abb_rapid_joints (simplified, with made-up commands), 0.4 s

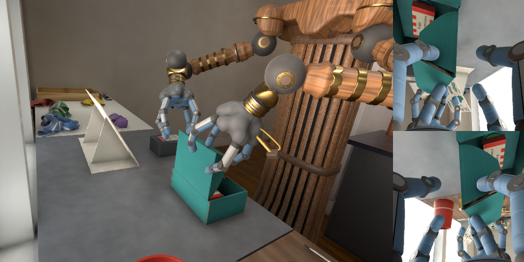R joints 49 65 -89 112 73 -67 -55, 672 -41 1082, 19 51 -84, -46 80 39, 79, tips 0 -51 179, 51 1 178, -2 48 178, -51 0 179. L joints 60 73 -94 109 88 -61 -73, 679 156 1082, 15 -52 -84, 51 77 -38, 81, tips 0 51 179, 52 -3 179, -1 -49 178, -51 0 179. Torso joints 476. Base. Camera 1061 598 1323, -57 -77 -29, -82 56 11
T_ROB_R: MoveAbsJ [49.3,65.4,-89.1,111.6,72.8,-66.9,-55.1], v10, fine, tool0;
T_ROB_R: g_MoveTo 78.6;
T_ROB_R: Set_thumb [0.0,-50.7,178.6];
T_ROB_R: Set_index [51.5,1.5,178.5];
T_ROB_R: Set_middle [-2.2,47.5,177.9];
T_ROB_R: Set_ring [-50.8,-0.1,178.6];
T_ROB_L: MoveAbsJ [59.9,73.4,-94.2,108.8,87.5,-61.4,-73.1], v10, fine, tool0;
T_ROB_L: g_MoveTo 80.6;
T_ROB_L: Set_thumb [0.0,51.2,179.1];
T_ROB_L: Set_index [52.3,-2.5,178.8];
T_ROB_L: Set_middle [-1.2,-49.0,178.3];
T_ROB_L: Set_ring [-50.6,-0.3,179.0];
Set_torso [476.1];
Set_base [0.0,0.0,0.0];

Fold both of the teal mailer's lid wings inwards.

T_ROB_R: MoveAbsJ [49.2,65.3,-89.4,111.9,71.7,-66.7,-54.3], v10, fine, tool0;
T_ROB_R: g_MoveTo 82.0;
T_ROB_R: Set_index [51.8,4.8,179.1];
T_ROB_R: Set_middle [-1.2,51.3,179.4];
T_ROB_R: Set_ring [-50.9,-0.1,178.5];
T_ROB_L: MoveAbsJ [59.7,73.4,-94.3,108.9,87.3,-61.4,-72.9], v10, fine, tool0;
T_ROB_L: g_MoveTo 82.2;
T_ROB_L: Set_thumb [0.0,50.4,179.0];
T_ROB_L: Set_index [51.4,-5.3,178.9];
T_ROB_L: Set_middle [0.0,-50.9,179.1];
T_ROB_L: Set_ring [-50.7,-0.3,178.9];
Set_base [0.1,-0.1,0.0];
